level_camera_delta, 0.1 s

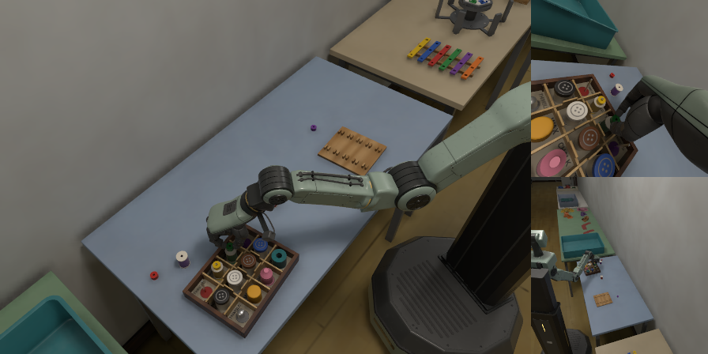R -129 945 559, 0 100 1, -100 -1 6, 5, tips 20 39 149, 21 72 150, 8 54 76, -13 52 68. Base. Camera 1025, -3 77 64, 100 4 0

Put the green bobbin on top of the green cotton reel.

R500508500500500500495t501511497i502490497m500500500r500500500 B500500500
